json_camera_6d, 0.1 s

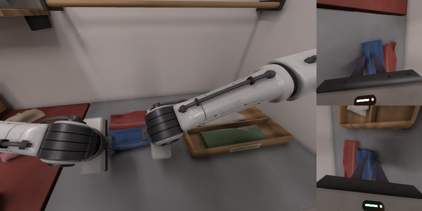R -14 124 476, -9 34 94, 13 94 -32, 34. L -170 146 447, -9 33 94, -14 -94 32, 31. Base. Camera 410, 0 -80 -60
{"right": {"position": [-0.014, 0.124, 0.476], "rotation": [0.986, -0.095, 0.134, 0.134, 0.936, -0.324], "gripper": 0.034}, "left": {"position": [-0.170, 0.146, 0.447], "rotation": [-0.986, 0.098, -0.132, -0.136, -0.938, 0.320], "gripper": 0.031}, "base": [0.000, 0.000, 0.000]}

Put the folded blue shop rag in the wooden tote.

{"right": {"position": [-0.013, 0.131, 0.474], "rotation": [0.986, -0.095, 0.133, 0.135, 0.932, -0.336], "gripper": 0.033}, "left": {"position": [-0.170, 0.155, 0.445], "rotation": [-0.987, 0.094, -0.130, -0.132, -0.933, 0.334], "gripper": 0.030}, "base": [0.000, 0.000, 0.000]}
